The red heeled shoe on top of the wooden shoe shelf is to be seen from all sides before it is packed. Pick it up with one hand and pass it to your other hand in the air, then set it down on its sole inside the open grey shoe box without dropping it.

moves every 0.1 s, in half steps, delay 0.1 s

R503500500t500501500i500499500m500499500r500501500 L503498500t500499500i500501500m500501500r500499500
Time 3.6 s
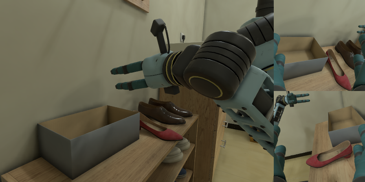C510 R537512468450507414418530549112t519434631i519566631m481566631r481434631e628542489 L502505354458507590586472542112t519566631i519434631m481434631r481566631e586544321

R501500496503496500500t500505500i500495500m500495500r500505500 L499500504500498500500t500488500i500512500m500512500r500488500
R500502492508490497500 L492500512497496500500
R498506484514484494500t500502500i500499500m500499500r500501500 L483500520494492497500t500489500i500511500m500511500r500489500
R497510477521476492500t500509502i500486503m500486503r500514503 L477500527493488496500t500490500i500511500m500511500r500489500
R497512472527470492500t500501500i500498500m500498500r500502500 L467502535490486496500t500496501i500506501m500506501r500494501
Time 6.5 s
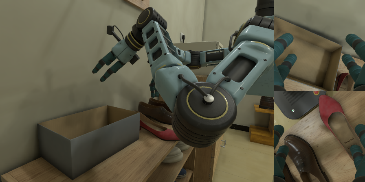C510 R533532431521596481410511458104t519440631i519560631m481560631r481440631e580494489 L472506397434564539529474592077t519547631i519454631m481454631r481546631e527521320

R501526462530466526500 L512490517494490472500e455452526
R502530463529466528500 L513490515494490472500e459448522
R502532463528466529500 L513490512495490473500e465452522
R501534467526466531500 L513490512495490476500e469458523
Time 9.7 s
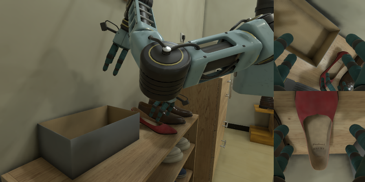C510 R526560435467591523443501418089t519447631i519552631m481552631r481448631e579493488 L477503402459587525504474596077t519547631i519454631m481454631r481546631e512504332

R478566523t500507501i500489501m500489501r500511501
R485548516t500499499i500504499m500504499r500496499
R492530509
Ri500506499m500506499r500494499
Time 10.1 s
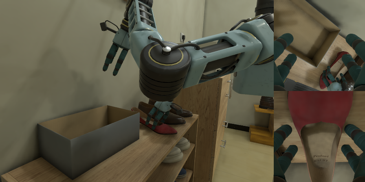C510 R522570439467592523443501418079t519451632i519546632m481546632r481454632e580497488 L477503402459587525504474596077t519547631i519454631m481454631r481546631e512504332

hold
Rt500499500
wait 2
Rt500513500i500487500m500487500r500513500
R500500500t500513500
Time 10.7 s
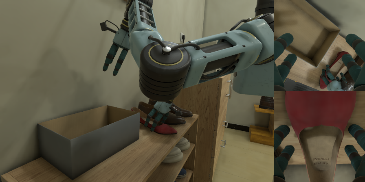C510 R522571439467591523443500418085t519449631i519551631m481551631r481449631e580498487 L477503402459587525504474596077t519547631i519454631m481454631r481546631e512504332

R500502500t500512500i500488500m500488500r500512500
Rt500498500i500499500m500488500r500512500
R501502501t500498500i500501500m500501500r500512500
Rt500504500i500494500m500496500r500504500
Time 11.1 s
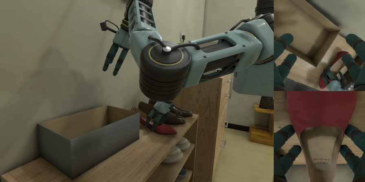C510 R522572439467591523443500418070t519457631i519543631m481540631r481462631e580498487 L477503402459587525504474596077t519547631i519454631m481454631r481546631e512504332

Rt500512499i500485499m500486498r500513498
Rt500517498i500475497m500475496r500522496
Rt500517498i500473496m500474496r500524495
hold
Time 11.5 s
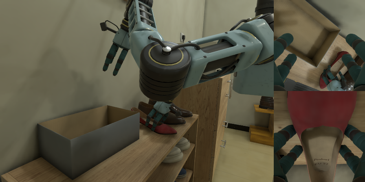C510 R522572439467591523443500418064t519460631i519541631m481539631r481465631e580498487 L477503402459587525504474596077t519547631i519454631m481454631r481546631e512504332

R503496500
R503480500i500477496r500522495 L506498503500498494500e497492503
R503460500500498500500 L506496506500494489500e493486507
R500436500501490499500 L509496508500490483500e490478510
R500422500504480498500 L510496510499488477500e489474512
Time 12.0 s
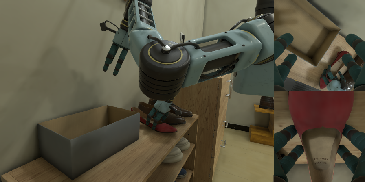C510 R522570439467592523443500418060t519462631i519538631m481536631r481466631e580497488 L477503403460588525503474597077t519547631i519454631m481454631r481546631e512503332

R499414499504468498500 L512494511501486470500e488470516
R499418499507458498500 L512494511502484466500e488468519
R499420499508454497500 L512494514503484465500e489470517
R499424499510450498500 L513494515506482464500e492472512
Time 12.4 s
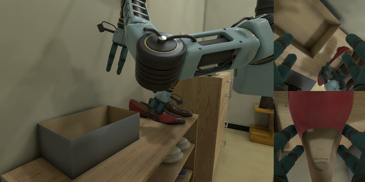C510 R521557439465591520456503410060t519462631i519538631m481536631r481466631e581490491 L479502404472593523492474596077t519547631i519454631m481454631r481546631e510498334

R497424497510450498500 L513494515508482463500e492470512
R494426497508448500500 L514494514508482463500e494474506
R488426492508448500500 L513494512509482464500e496478504
R483430489510448501500 L513494512511482466500e499482499
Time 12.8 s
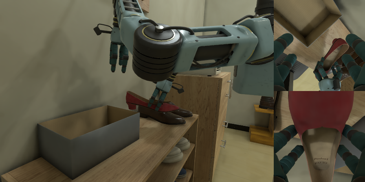C510 R520546438461591514482508402060t519462631i519538631m481536631r481466631e582483494 L481502406489597524477474594077t519547631i519454631m481454631r481546631e509494336

R477432484510448501500 L510494513511482469500e500480494
R470438479510450501500 L510496510511484471500e501482490
R465444475509450503500 L509496508511486474500e501482490
R463450473509452503500 L509496508511490480500e501492493
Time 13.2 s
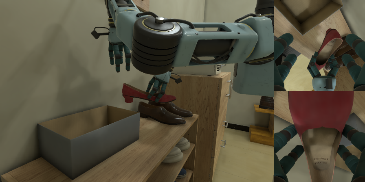C510 R517535436459591508510513401060t519462631i519538631m481536631r481466631e583477494 L483501409504596528464475590077t519547631i519454631m481454631r481546631e508490335

R464460474507456504500 L507498507510492484500e500494497
R466468478507462504500 L506498506507494490500
R473476482504470504500 L506498503504496493500
R480482486504478504500
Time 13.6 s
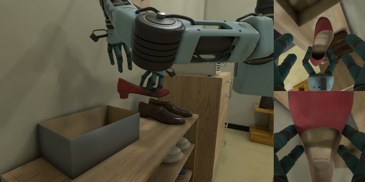C510 R510529432457590501534517408060t519462631i519538631m481536631r481466631e582475491 L484501410512593534457474586077t519547631i519454631m481454631r481546631e509489334

R490488490
R494492494500494503500
hold
hold
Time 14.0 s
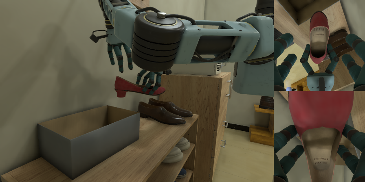C510 R507527430456590498543520412060t519462631i519538631m481536631r481466631e581475490 L484501410513593535456474586077t519547631i519454631m481454631r481546631e509489334

hold
hold
R504498501 L504516507t500495500i500505500m500505500r500495500
L507534513
L510558521500502500500
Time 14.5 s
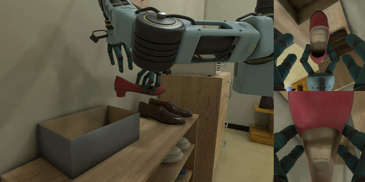C510 R507527430455589498543519412060t519462631i519538631m481536631r481466631e581475490 L484501410513593535456474586076t519546631i519454631m481454631r481546631e509489334

L512572525500502497500t500499500i500502500m500502500r500498500
L512576528t500492499i500512499m500512499r500488499
L511570527501502499500t500499500i500501500m500501500r500499500
L510558521t500491499i500513499m500513499r500487499
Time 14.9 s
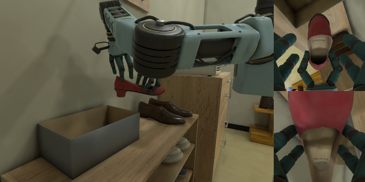C510 R507527430455589498543519412060t519462631i519538631m481536631r481466631e581475490 L485512414514593534456475586065t519541631i519460631m481460631r481540631e509493334

L510544515t500502500i500497500m500497500r500503500
L507526510
L504512504500500500500
hold
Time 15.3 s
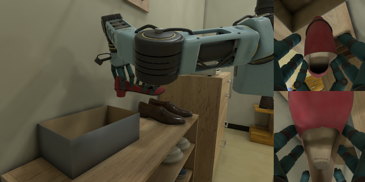C510 R507527430455589498543519412060t519462631i519538631m481536631r481466631e581475490 L486520416515593535457475586058t519538631i519464631m481464631r481536631e510496333

hold
hold
L501500501t500494500i500506500m500506500r500494500
L503500503t500488500i500512500m500512500r500488500
L503502503t500488500i500512500m500512500r500488500
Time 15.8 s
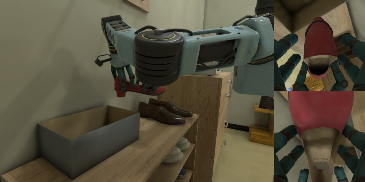C510 R507527430455589498543519412060t519462631i519538631m481536631r481466631e581475490 L486520417515593535457475586061t519539631i519461631m481461631r481539631e510497334

Lt500488500i500512500m500512500r500488500
Lt500492500i500508500m500505500r500499500
Lt500499500i500504499m500506499r500494499
Lt500495498i500512496m500515496r500484496
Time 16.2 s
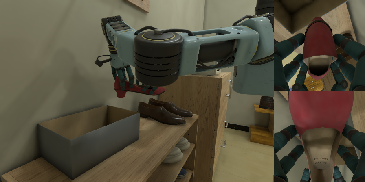C510 R507527430456590498543519412059t519462631i519537631m481536631r481466631e581475490 L486521417515593535457475586037t519526631i519473631m481470632r481531631e510497334

Lt500489496i500521493m500524493r500475493
Lt500488496m500523493
Li500519494r500476493
R503498500t500510499i500485498m500484497r500516497
Rt500503500i500495500m500495500r500505500
R503496500t500499500i500501500m500501500r500499500
R504494501t500497500i500503500m500503500r500497500
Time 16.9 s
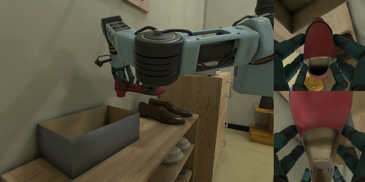C510 R507527430455589498543519412059t519462631i519538631m481536631r481466631e581475490 L486521417515593535457475586034t519524630i519475630m481472631r481529631e510497334

R507490501t500495500i500505500m500505500r500495500
R513480501t500483500i500517500m500518500r500479500
R518466501t500483500i500517500m500519500r500478500 L501498499
R528448502t500488500r500483500 L490500487499494499500
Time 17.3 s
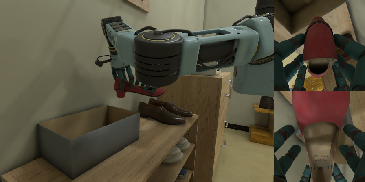C510 R508525430455589498543519412080t519451631i519547631m481546632r481456632e581474490 L486521417515593534457475587034t519525630i519475630m481471631r481529631e510497334

R538432503m500507499 L477502472497488497500
R551422513i500502500 L458508451496480496500
R561422523 L442510436493474496500
R564438537 L428514422491466495500
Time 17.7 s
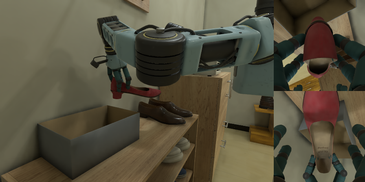C510 R514515431455589498543519412097t519443631i519556631m481556631r481444631e584470493 L482522412514593534451477584034t519525630i519475630m481471631r481529631e510497332

R563456544 L417516413489462495500
R553476545e545488543 L412518407488460492500
R543490539 L410518403488460492500
R529496528 L412518404488460492500
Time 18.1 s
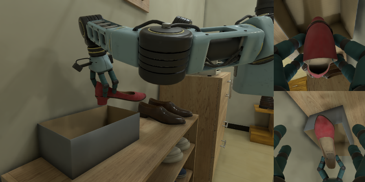C510 R523508437455589498543519412097t519443631i519557631m481557631r481444631e591467500 L468525399511595531434484573034t519525630i519475630m481471631r481529631e512495328

L417516410490462493500
L426514421491464495500
L436512431493470493500
L451508445494476494500
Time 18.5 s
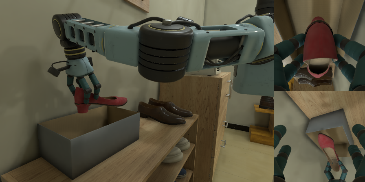C510 R525508440455589498543519412097t519443631i519557631m481557631r481444631e594467503 L455528385509596528420490559034t519525630i519475630m481471631r481529631e512494327

L464506457496482496500
L478502474
hold
L497498494500496500500
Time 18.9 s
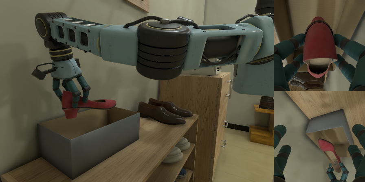C510 R525508440455589498543519412097t519443631i519557631m481557631r481444631e594466503 L449530378509596526414494551034t519525630i519475630m481471631r481529631e511493329

L501498499500498500500
hold
hold
L503514503
L503532503
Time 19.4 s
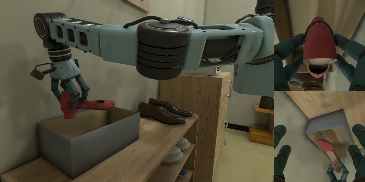C510 R525508440455589498543519412097t519443631i519557631m481557631r481444631e594466503 L448530378508596526414494550034t519525630i519475630m481471631r481529631e511493329

L504558501
L504574501501498499500
L504592501503498497500
L504600501
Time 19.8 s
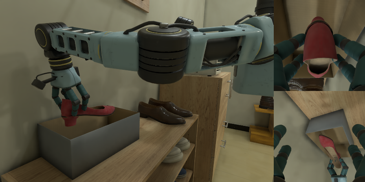C510 R525508440455589498543519412097t519443631i519557631m481557631r481444631e594466503 L448538378509596526414494550034t519525630i519475630m481471631r481529631e511496329

L504600501504498498500
L503590500
L503576500
L503562500
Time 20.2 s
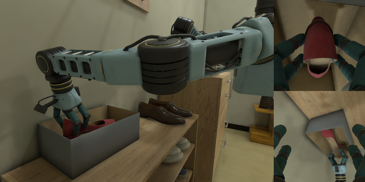C510 R525508440455589498543519412097t519443631i519557631m481557631r481444631e594466503 L448554378510596528413495549034t519525630i519475630m481471631r481529631e512501329

L504548501
L504534501501498499500
L504518501
L503508500
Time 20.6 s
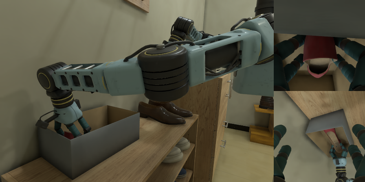C510 R525508440455589498543519412097t519443631i519557631m481557631r481444631e594466503 L448563378510596528413494549034t519525630i519475630m481471631r481529631e513504331

hold
L503500500
hold
hold
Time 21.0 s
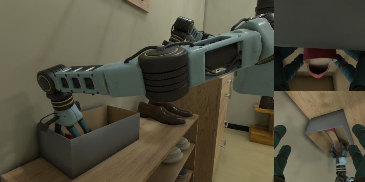C510 R526508440455589498543519412097t519443631i519557631m481557631r481444631e594466503 L449564378510595528413495549034t519525630i519475630m481471631r481529631e513505331

L503498500t500495499i500510498m500512497r500487497
Lt500501500i500501500m500501500r500501500
L501494499t500502500i500498500m500498500r500502500
L501490499t500504500i500496500m500496500r500504500
L501476499t500510500i500489500m500490500r500509500
L503458497t500525500i500474499m500477499r500523499
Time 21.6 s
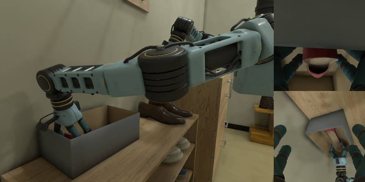C510 R525508440455589498543519412097t519443631i519557631m481557631r481444631e594467503 L448564378510595528413495549042t519529630i519471631m481468631r481533631e513504331

L503432497t500529500i500470499m500473499r500526499
L504410496t500521500i500478499m500480499r500519499
L515390493i500489500m500490500r500509500
L529378489
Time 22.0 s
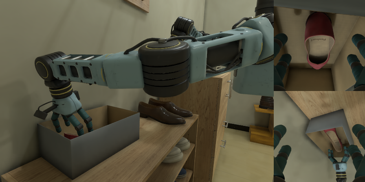C510 R525508440455589498543519412097t519443631i519557631m481557631r481444631e594466503 L448553378510595529413494548097t519557631i519444630m481443631r481557631e513502329

L553380485
L573388484
L582406484
L580422485
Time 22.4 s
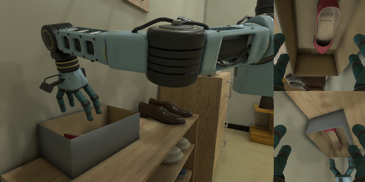C510 R525508440455589498543519412097t519443631i519557631m481557631r481444631e594467503 L456535375509595529413494548100t519558631i519442631m481441631r481558631e515496321

L570440487
L556454490
L537470494
hold
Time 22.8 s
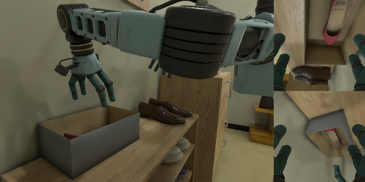C510 R525508440455589498543519412097t519443631i519557631m481557631r481444631e594467503 L466525373509595529413494548100t519558631i519442631m481441631r481558631e520492313

hold
hold
hold
hold
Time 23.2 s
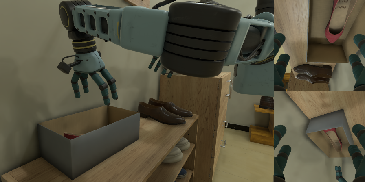C510 R525508440455589498543519412097t519443631i519557631m481557631r481444631e594467503 L468524373510595529413495548100t519558631i519442631m481441631r481558631e520491311

hold
hold
hold
hold
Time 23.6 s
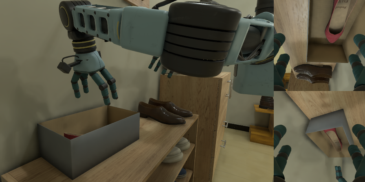C510 R525508440455589498543519412097t519443631i519556631m481557631r481444631e594467503 L468524373510595529413495548100t519558631i519442631m481441631r481558631e520491311

hold
hold
hold
hold
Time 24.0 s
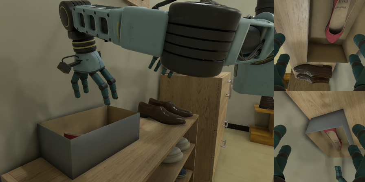C510 R525508440455589498543519412097t519443631i519557631m481557631r481444631e594467503 L468524373510595529413495548100t519558631i519442631m481441631r481558631e520491311

done
